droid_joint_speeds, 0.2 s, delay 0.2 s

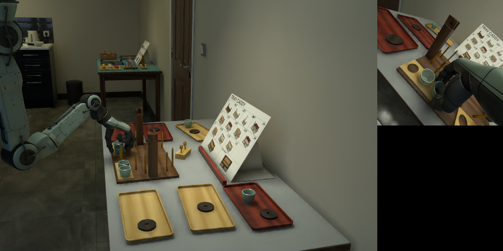R joints -30 -3 121 -13 -84 20, 492 204 50, 0 1 -100, 99 12 0, 52, tips 19 20 149, 31 91 150, 8 91 150, -13 51 71. Torso joints 645. Base. Camera 172 -1297 648, 38 87 -31, 92 -40 2

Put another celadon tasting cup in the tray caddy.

[0.00, 0.02, 0.06, 0.00, -0.08, -0.02, 0.52, 0.000, 0.000, 0.000, 0.000, 0.000, 0.000, 0.000, 0.000, 0.000, 0.000, 0.001, 0.005, 0.001, 0.000, 0.000, 0.00]
